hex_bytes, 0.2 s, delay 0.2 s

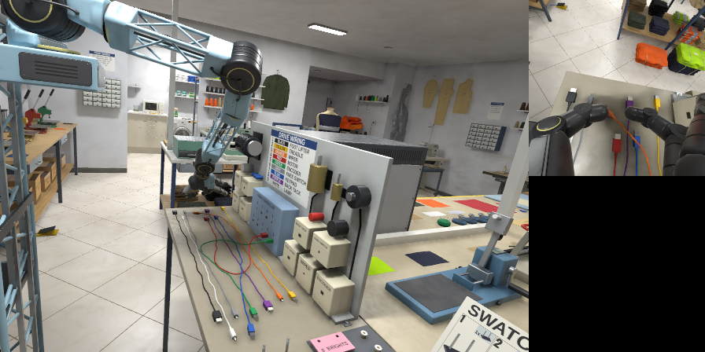R -262 461 1365, -19 74 64, 87 -18 46, 24, tips 0 -25 158, 30 125 157, 0 22 160, -30 125 157. Base. Camera 565, 3 24 97, 99 -11 0

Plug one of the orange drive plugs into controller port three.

7547E589B9178CC71AD7D800800800800800800800800800800800800800800800
